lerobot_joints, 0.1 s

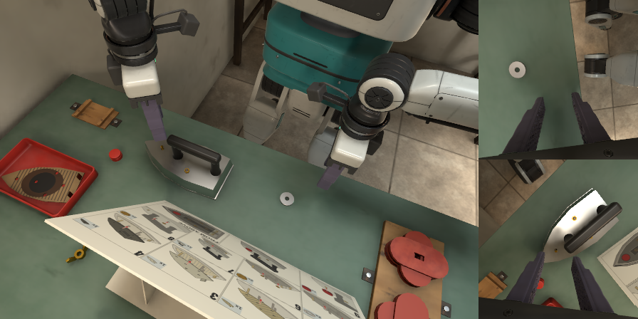R joints 106 44 -101 107 -80 87 -75, 442 -187 132, 2 0 -100, 69 73 1, 45. L joints 98 44 -105 133 -92 80 6, 310 148 54, 0 0 -100, -99 -13 0, 46. Torso joints 316. Base. Camera 666 118 580, -46 -24 -86, -52 85 4
{"right_j1.pos": 105.9, "right_j2.pos": 43.8, "right_j3.pos": -100.7, "right_j4.pos": 107.2, "right_j5.pos": -80.0, "right_j6.pos": 86.8, "right_j7.pos": -74.5, "right_grip.pos": 35, "left_j1.pos": 97.8, "left_j2.pos": 43.8, "left_j3.pos": -104.5, "left_j4.pos": 133.4, "left_j5.pos": -92.2, "left_j6.pos": 79.6, "left_j7.pos": 6.3, "left_grip.pos": 36, "t1.pos": 315.9, "forward.pos": 0.0, "left.pos": 0.0, "turn_left.pos": 0.0}

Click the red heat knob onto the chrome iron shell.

{"right_j1.pos": 103.4, "right_j2.pos": 46.9, "right_j3.pos": -102.7, "right_j4.pos": 103.2, "right_j5.pos": -82.8, "right_j6.pos": 85.0, "right_j7.pos": -68.6, "right_grip.pos": 35, "left_j1.pos": 97.8, "left_j2.pos": 43.8, "left_j3.pos": -104.5, "left_j4.pos": 133.4, "left_j5.pos": -92.2, "left_j6.pos": 79.6, "left_j7.pos": 6.2, "left_grip.pos": 36, "t1.pos": 315.9, "forward.pos": 0.0, "left.pos": 0.0, "turn_left.pos": 0.0}
